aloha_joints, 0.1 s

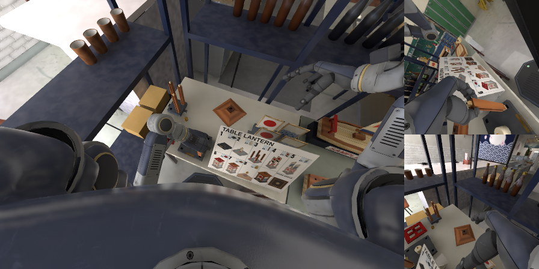R joints 68 53 -43 112 80 -98 24, 423 -243 460, -9 49 -87, 99 17 0, 96, tips 15 -12 123, 24 105 124, 6 106 125, -10 40 67, -22 39 60. L joints 15 -14 -24 123 33 -99 -94, 273 44 221, 25 -7 -97, 28 96 0, 16, tips 15 -31 125, 24 -61 126, 7 -62 125, -10 -41 57, -22 -41 52. Torso joints 749. Base. Head 8 67. Camera 90 6 806, 38 5 -92, 14 -99 0
[0.259, -0.239, -0.427, 2.147, 0.582, -1.736, -1.636, 0.16, 0.015, -0.031, 0.125, 0.024, -0.061, 0.126, 0.007, -0.062, 0.125, -0.010, -0.041, 0.057, -0.022, -0.041, 0.052, 1.188, 0.919, -0.743, 1.951, 1.401, -1.715, 0.413, 1.00, 0.015, -0.012, 0.123, 0.024, 0.105, 0.124, 0.006, 0.106, 0.125, -0.010, 0.040, 0.067, -0.022, 0.039, 0.060, 0.749, 0.000, 0.000, 0.000, 0.137, 1.171]

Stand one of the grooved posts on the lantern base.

[0.260, -0.246, -0.422, 2.145, 0.580, -1.731, -1.643, 0.01, 0.016, -0.040, 0.122, 0.023, -0.056, 0.124, 0.007, -0.060, 0.124, -0.010, -0.042, 0.057, -0.021, -0.041, 0.052, 1.190, 0.918, -0.742, 1.954, 1.402, -1.717, 0.414, 1.00, 0.015, -0.012, 0.123, 0.024, 0.105, 0.124, 0.005, 0.106, 0.125, -0.010, 0.040, 0.066, -0.021, 0.039, 0.060, 0.749, 0.000, 0.000, 0.000, 0.136, 1.170]
